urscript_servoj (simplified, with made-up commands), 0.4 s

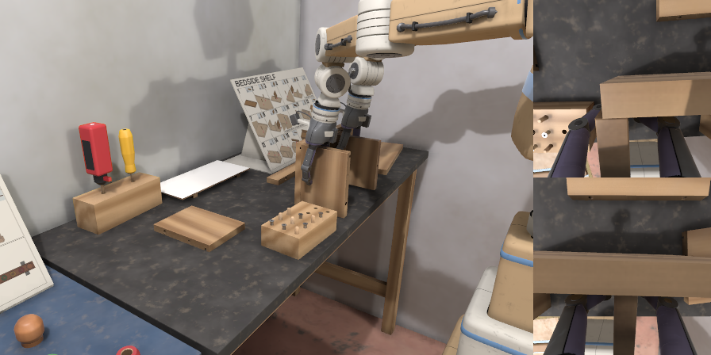R joints 88 -5 -110 47 -67 4 -125, 509 -96 79, 16 0 -99, 1 -100 0, 8, tips 0 -11 145, 0 14 145. L joints 84 -8 -100 39 -73 -5 -131, 506 83 79, 16 0 -99, 1 -100 0, 8, tips 0 12 145, 0 -13 146. Torso joints 528. Base. Camera 47 887 430, 56 -75 -36, -80 -59 0
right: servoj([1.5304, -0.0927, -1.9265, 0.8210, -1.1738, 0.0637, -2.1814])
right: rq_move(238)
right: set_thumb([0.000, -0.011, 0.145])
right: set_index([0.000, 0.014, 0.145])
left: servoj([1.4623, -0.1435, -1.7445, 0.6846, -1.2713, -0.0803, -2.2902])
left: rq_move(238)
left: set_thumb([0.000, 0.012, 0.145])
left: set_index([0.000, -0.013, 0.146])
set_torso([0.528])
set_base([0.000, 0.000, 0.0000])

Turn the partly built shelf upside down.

right: servoj([1.5551, -0.0644, -1.9029, 0.8972, -1.1873, 0.0266, -2.1446])
right: rq_move(255)
right: set_thumb([0.000, 0.026, 0.117])
right: set_index([0.000, -0.036, 0.102])
left: servoj([1.4823, -0.1061, -1.7168, 0.7782, -1.2903, -0.1213, -2.2423])
left: rq_move(255)
left: set_thumb([0.000, -0.026, 0.117])
left: set_index([0.000, 0.039, 0.100])
set_base([0.000, 0.000, -0.0003])
